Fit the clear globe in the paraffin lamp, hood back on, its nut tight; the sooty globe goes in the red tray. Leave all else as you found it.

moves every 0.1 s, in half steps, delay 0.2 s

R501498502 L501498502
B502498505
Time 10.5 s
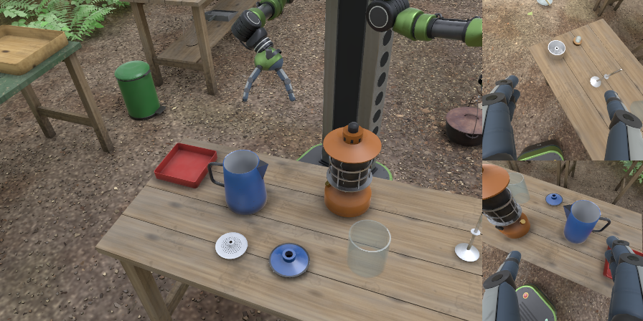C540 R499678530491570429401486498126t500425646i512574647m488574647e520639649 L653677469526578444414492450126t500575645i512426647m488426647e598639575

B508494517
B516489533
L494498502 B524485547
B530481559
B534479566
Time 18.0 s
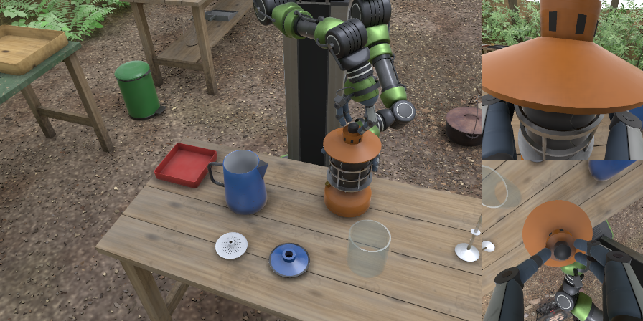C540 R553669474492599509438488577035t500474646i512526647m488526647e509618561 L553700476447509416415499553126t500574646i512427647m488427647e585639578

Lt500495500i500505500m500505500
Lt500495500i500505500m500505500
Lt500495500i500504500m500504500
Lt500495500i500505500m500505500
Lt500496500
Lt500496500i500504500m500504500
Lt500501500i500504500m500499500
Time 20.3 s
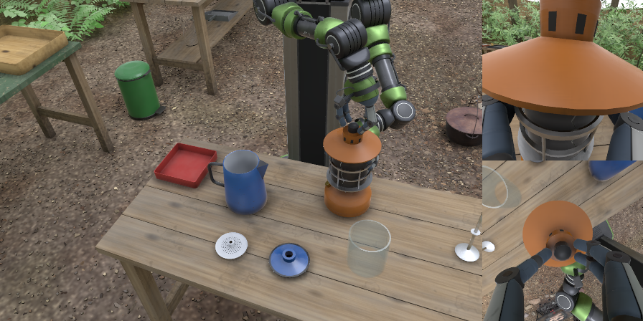C540 R553669474492599509438488577027t500478646i512522647m488522647e509618561 L553700476447509416415499553106t500564646i512443647m488438647e585639578

R499498503500498500500t500501500i500495500m500495500
Ri500495500m500495500
R499500504500496500500i500495500m500499500
Rt500509497i500495498m500495498
Rt500524489i500484493m500483493
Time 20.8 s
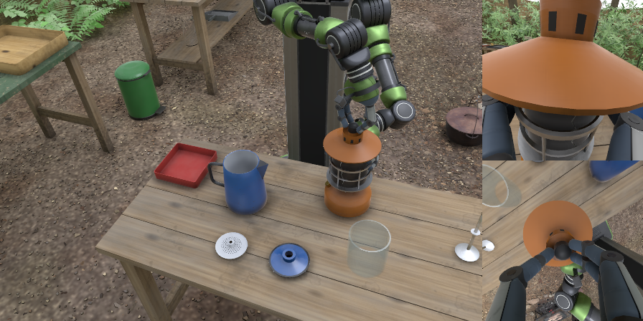C540 R553669474492599510437488576022t500479646i512517647m488518647e509617560 L553700476447509416415499553106t500564646i512443647m488438647e585639578

R499498503500494500500t500535480i500475487m500474487
R499498504500478500500t500529485i500479491m500478491
R499500504500454500500t500530484i500478490m500476489
R500500506500422500500t500533481i500475488m500473487
R498500507500394500500t500536478i500472486m500470485
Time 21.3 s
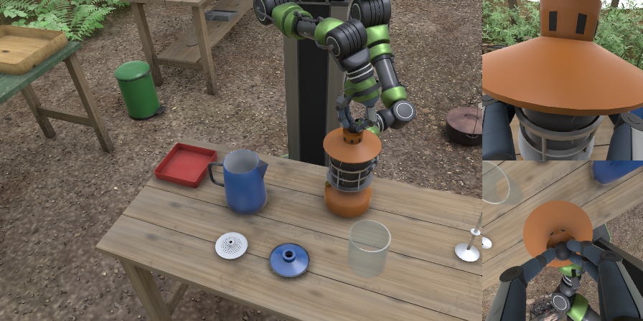C540 R553669474490599508425487565016t500482644i512515646m488517646e509617560 L553700476447509416415499553106t500564646i512443647m488438647e585639578

R498500507499378498500
R498502507501370497500i500473486
R496502508501368497500
R496500508501366497500
R495500508501366497500
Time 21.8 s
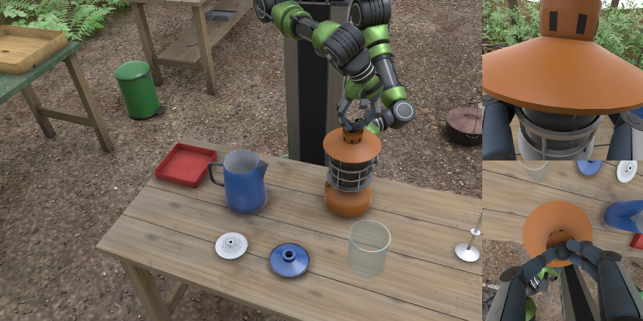C540 R554669474487599498402487486016t500482644i512514645m488516646e509612554 L553700476447509416415499553106t500564646i512443647m488439647e585639578

R492498507501370497500
R492498507504386499500
R494496507504410499500
R493496505502444499500
R493498505502472499500
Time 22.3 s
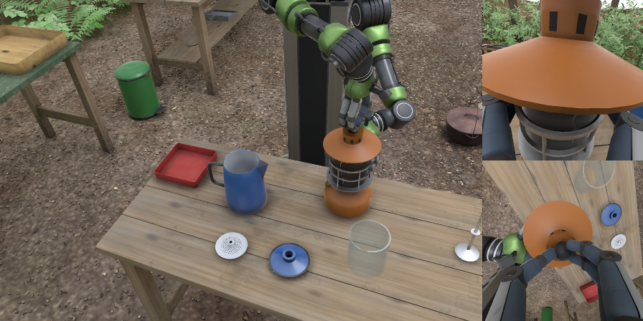C540 R553669475493599490442488419016t500482644i512514645m488516646e512602546 L553700476447509416415499553106t500564646i512443647m488439647e585639578

hold
hold
hold
R495498504
R495498504501488502500t500533481i500476488m500473487 Lt500491502i500508501m500506501
R493498505500466500500t500531484i500478490m500475489 Lt500499500i500500501m500500501
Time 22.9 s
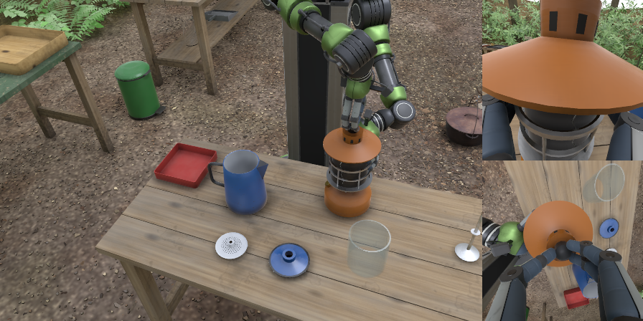C540 R553669475494599490449488415016t500482644i512514645m488516646e513600545 L553700476447509416415500553106t500564646i512443647m488439647e585639578

R492500503500436500500t500529485i500480491m500477490 Lt500501500i500498500m500499500
R492500503500404500500t500528486m500478490 Lt500502500i500497500m500498500
R492500503501380502500t500527487i500481492m500478491 Lt500503501i500497500m500497501
R491502503501366502500t500526487i500482492m500479491 Lt500507501i500488500m500492501
R491500503503362501500 Lt500508500i500486500m500490500
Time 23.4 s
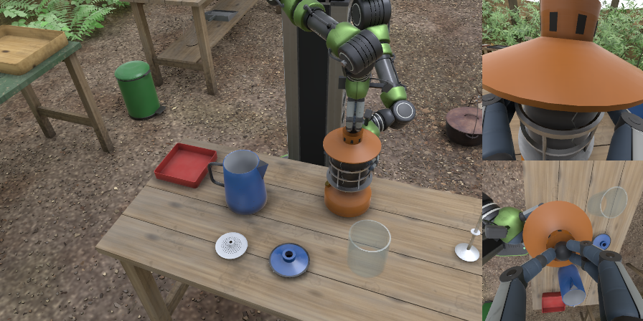C540 R553669475499599487493487401016t500482644i512514645m488516646e516594542 L553700476447509416415500553113t500567645i512440647m488434647e585639578

R492502503503360501500 Lm500493499
R492500501501360502500t500525489i500483493m500480492 Lm500498499
R494500500501360502500
R494502500501362502500
R496502499499362503500
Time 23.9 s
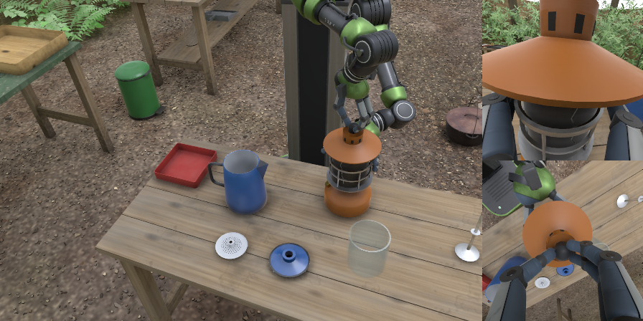C540 R553669475511599492578487439016t500482645i512515645m488516646e521592543 L553700476447509416415499553126t500575645i512426647m488426647e585639578

R496502499499360503500
R497502499499360503500
R497502499498360501500
R499502498498360501500
R499502498496360501500
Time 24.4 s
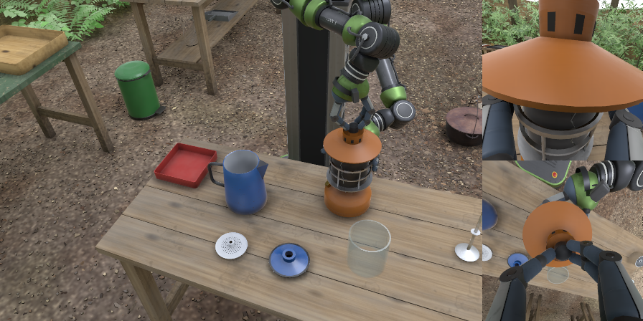C540 R553669475513599505594486530016t500482645i512515645m488516646e519605552 L553700476447509416415499553126t500575645i512426647m488426646e585639578

R502502499496360501500 L501498502
R502500499496360499500
R503500501497360499500
R503498501497372499500
R503498503497392499500
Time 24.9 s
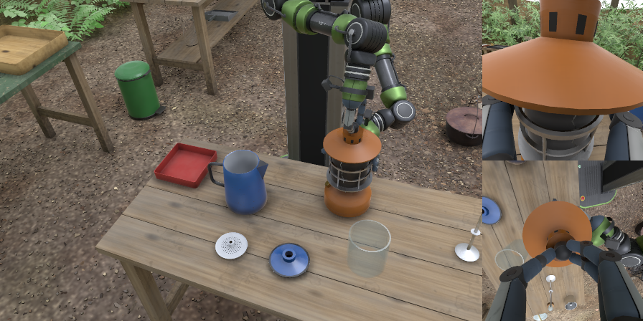C540 R552669474503599514527486595016t500482645i512514645m488516646e513615559 L553700476447509416415499553126t500575645i512426647m488426646e585639578

R503498503497424497500
R501498504497456497500
hold
hold
hold
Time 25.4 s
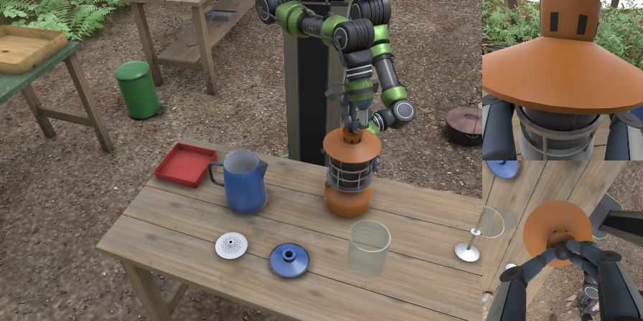C540 R553669474497599512475487596016t500482645i512514645m488516646e510617561 L553700476447509416415499553126t500575645i512426647m488426646e585639578

hold
R501498504t500519492i500487495m500485494
R501496504500502500500t500507498i500496499m500495499
R501496504500504500500t500499500i500501500m500501500
R501494504500512500500t500498500i500502500m500502500
R499494503498540501500t500497500i500503500m500503500
R497494503498574501500t500497500i500504500m500504500
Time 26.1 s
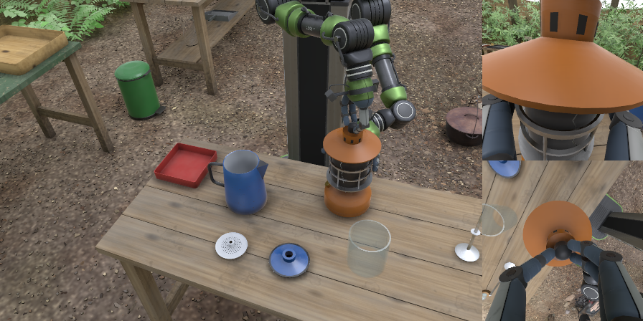C540 R553669474497599513479487597022t500479645i512517646m488518646e511617561 L553700476447509416415499553126t500575645i512426647m488426646e585639578

R495496504498608501500t500495500i500508500m500506500
R494496502498628501500t500495500m500505500
R494496502498638501500t500497500
R496496501498642501500m500502500
R496498501498644501500
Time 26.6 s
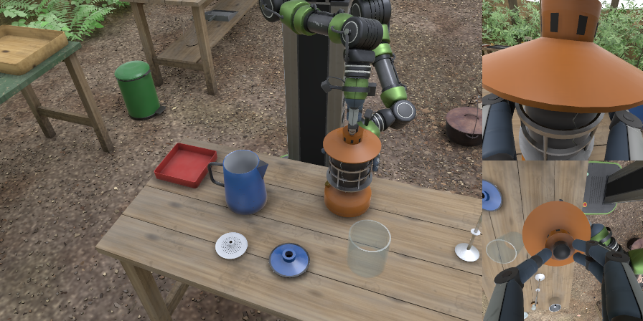C540 R553668475507599511554487583034t500473645i512525646m488524646e514614559 L553700476447509416415499553126t500575645i512426647m488426646e585639578

R496498501499644503500
R497498503499642503500
R496496506501642502500
R496496506501642502500
R496496506501644502500
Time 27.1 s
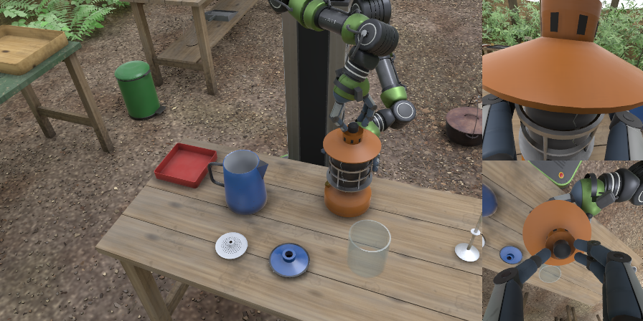C540 R553668475513599501599487508035t500473645i512525646m488525646e520603550 L553700476447509416415499553126t500575645i512426647m488426646e585639578

R498496505501644502500
R498496507501644502500
R498496507501644502500
R498496507501644502500
R498498507502642499500
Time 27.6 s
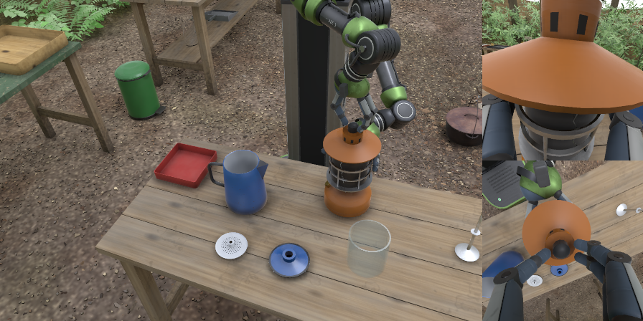C540 R553668475506599489550487414035t500473645i512525646m488525646e520591542 L553700476447509416415499553126t500575645i512426647m488426646e585639578

R498498507502642499500
R499498504502642499500
R500498506502644499500
R501498504500644500500
R502498506500644500500
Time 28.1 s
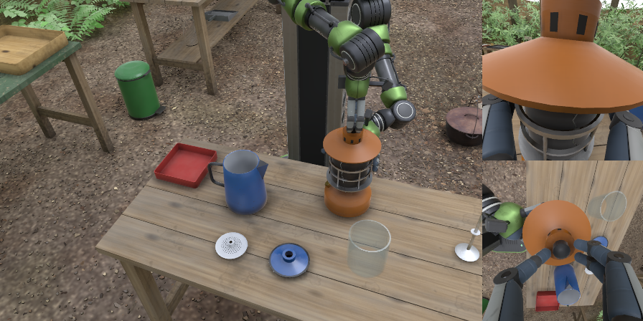C540 R553668474494599489454487412035t500473645i512525646m488525646e514598543 L553700476447509416415499553126t500575645i512426647m488426646e585639578

R501498504500644500500
R499498504499644498500
R499498503499644498500
R499498503499642498500
R500498500499642498500
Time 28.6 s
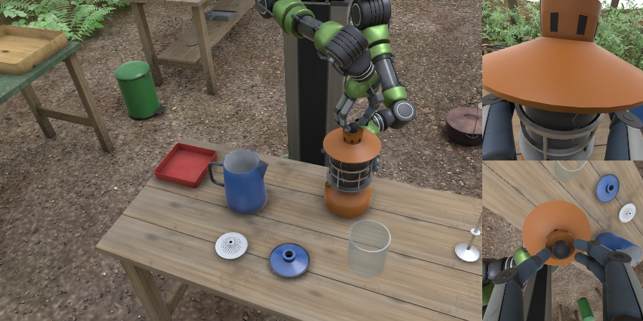C540 R553668474487599500401487494035t500473645i512525646m488525646e509611553 L553700476447509416415499553126t500575645i512426647m488426646e585639578

R500500500497640499500
R500502500497622499500
R501504502497598499500
R501502502497562499500
hold
